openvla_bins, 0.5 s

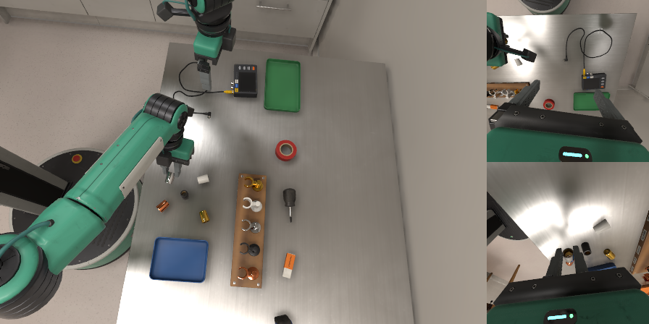R -191 23 783, -13 60 79, 97 25 -3, 22. L -68 -230 691, -6 33 94, 26 -91 34, 110. Camera 820, 6 -33 -94

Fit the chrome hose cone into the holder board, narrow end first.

150 142 99 190 160 150 0 128 128 128 128 128 128 255
